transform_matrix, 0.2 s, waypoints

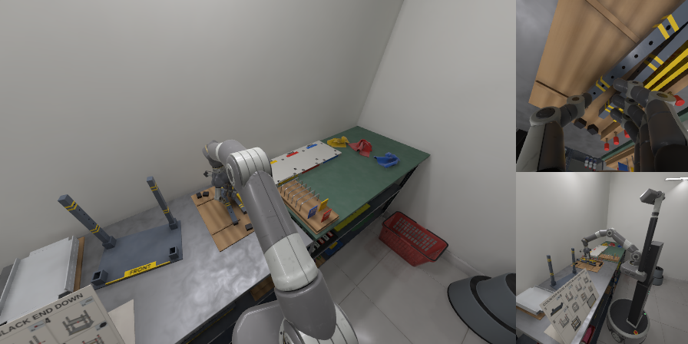R 696 158 95, -13 -8 -99, 79 -61 -5, 34, tips 0 -29 175, 30 27 178, 0 28 178, -30 27 178. Base. Camera 23 138 807, 75 -17 -64, -22 -97 0
matrix: 0.594 0.794 -0.129 0.696 0.791 -0.606 -0.085 0.158 -0.146 -0.052 -0.988 0.095; gripper: 0.034; thumb: 0.000 -0.029 0.175; index: 0.030 0.027 0.178; middle: 0.000 0.028 0.178; ring: -0.030 0.027 0.178
base: 0.000 0.000 0.000

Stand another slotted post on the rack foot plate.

matrix: 0.750 0.643 -0.153 0.702 0.640 -0.765 -0.079 0.161 -0.168 -0.039 -0.985 0.098; thumb: 0.000 -0.030 0.175
